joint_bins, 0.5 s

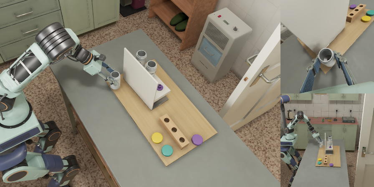R joints 34 40 56 134 70 -60 136, 516 -14 84, 56 -37 -74, -55 -84 0, 50. Torso joints 340. Base. Camera 110 -702 1142, 36 42 -83, 83 -55 8

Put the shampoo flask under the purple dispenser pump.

164 78 161 116 199 147 78 74 128 128 128 128
